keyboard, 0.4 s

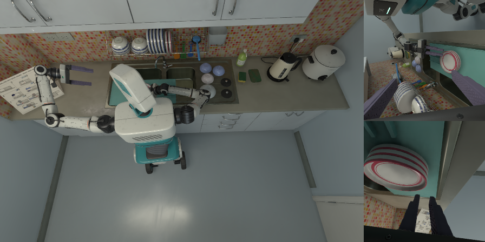R -355 1249 760, -81 58 12, -14 0 -99, 23. L -629 952 721, 84 50 18, -49 86 -11, 128. Base. Camera 1350, -2 92 39, 100 2 0

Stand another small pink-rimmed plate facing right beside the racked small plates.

R> a11 f21 w2
